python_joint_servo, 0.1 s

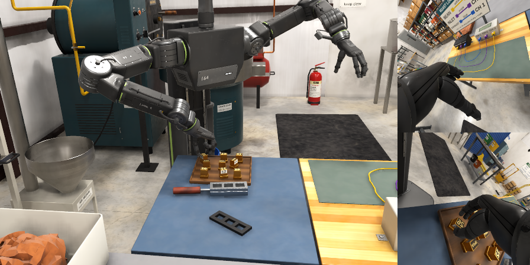R joints 91 78 -126 133 92 -34 -44, 304 -196 43, 0 0 -100, 7 100 0, 28, tips 13 19 105, 20 59 106, 5 60 105, -8 33 56, -18 33 50. L joints -26 117 32 117 85 -55 49, 502 306 289, 0 0 -100, -100 0 0, 81, tips 13 10 103, 18 -89 104, 3 -89 105, -11 -90 102, -24 -88 86. Torso joints 711. Base. Camera 1324 -850 598, -79 49 -37, 54 84 -4
right.servo_j([1.581, 1.360, -2.194, 2.317, 1.604, -0.592, -0.771])
right.gripper.move(0.028)
right.move_thumb(0.013, 0.019, 0.105)
right.move_index(0.020, 0.059, 0.106)
right.move_middle(0.005, 0.060, 0.105)
right.move_ring(-0.008, 0.033, 0.056)
right.move_little(-0.018, 0.033, 0.050)
left.servo_j([-0.458, 2.038, 0.555, 2.039, 1.489, -0.952, 0.857])
left.gripper.move(0.081)
left.move_thumb(0.013, 0.010, 0.103)
left.move_index(0.018, -0.089, 0.104)
left.move_middle(0.003, -0.089, 0.105)
left.move_ring(-0.011, -0.090, 0.102)
left.move_little(-0.024, -0.088, 0.086)
torso.move(0.711)
base.move(0.000, 0.000, 0.000)

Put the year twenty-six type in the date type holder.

right.servo_j([1.492, 1.355, -2.130, 2.301, 1.577, -0.583, -0.772])
right.gripper.move(0.020)
right.move_thumb(0.013, 0.023, 0.105)
right.move_index(0.020, 0.053, 0.106)
right.move_middle(0.005, 0.055, 0.105)
right.move_ring(-0.009, 0.034, 0.055)
right.move_little(-0.017, 0.032, 0.050)
left.servo_j([-0.458, 2.037, 0.554, 2.040, 1.487, -0.951, 0.858])
